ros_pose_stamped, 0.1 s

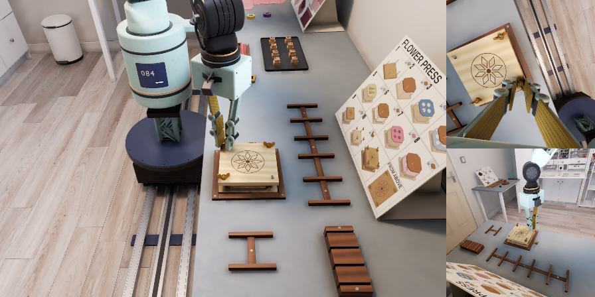R 744 328 74, 0 0 -100, -51 -86 0, 19. Base. Camera 1473 364 674, -75 -4 -65, -2 100 -4
pose: {position: {x: 0.7439, y: 0.3283, z: 0.0740}, orientation: {x: 0.964, y: -0.265, z: 0.001, w: 0.001}}
gripper: {position: 0.0187}
base: {forward: 0.0000, left: 0.0000, turn_left: 0.000}

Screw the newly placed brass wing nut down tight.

pose: {position: {x: 0.7439, y: 0.3284, z: 0.0761}, orientation: {x: 0.962, y: -0.273, z: 0.001, w: 0.001}}
gripper: {position: 0.0138}
base: {forward: -0.0001, left: -0.0001, turn_left: 0.000}
